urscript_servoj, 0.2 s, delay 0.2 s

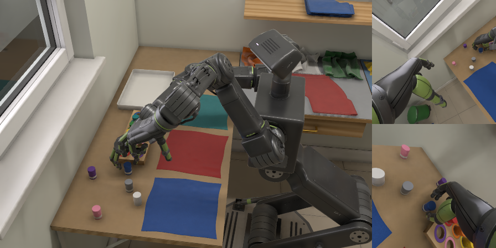R joints 93 -9 -93 64 -114 62 -130, 541 191 51, 1 0 -100, 87 50 1, 44, tips 15 18 124, 24 76 125, 7 77 125, -10 40 66, -22 39 59. L joints 146 -5 86 83 -109 -98 -79, 350 476 392, 0 0 -100, -100 0 0, 96, tips 15 12 123, 23 -106 124, 6 -106 125, -10 -40 66, -22 -39 60. Torso joints 222. Base. Camera 52 1250 1141, 19 -76 -62, -97 -23 -1
servoj([1.6154, -0.1538, -1.6159, 1.1219, -1.9983, 1.0847, -2.2628]) # right
rq_move(139) # right
set_thumb([0.015, 0.018, 0.124]) # right
set_index([0.024, 0.076, 0.125]) # right
set_middle([0.007, 0.077, 0.125]) # right
set_ring([-0.010, 0.040, 0.066]) # right
set_little([-0.022, 0.039, 0.059]) # right
servoj([2.5568, -0.0953, 1.4974, 1.4401, -1.8966, -1.7141, -1.3807]) # left
rq_move(0) # left
set_thumb([0.015, 0.012, 0.123]) # left
set_index([0.023, -0.106, 0.124]) # left
set_middle([0.006, -0.106, 0.125]) # left
set_ring([-0.010, -0.040, 0.066]) # left
set_little([-0.022, -0.039, 0.060]) # left
set_torso([0.222])
set_base([0.000, 0.000, 0.0000])

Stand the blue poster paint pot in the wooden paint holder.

servoj([1.6021, -0.1525, -1.6275, 1.1253, -2.0120, 1.0723, -2.2526]) # right
set_thumb([0.015, 0.017, 0.124]) # right
set_little([-0.022, 0.039, 0.060]) # right
set_little([-0.021, -0.039, 0.060]) # left
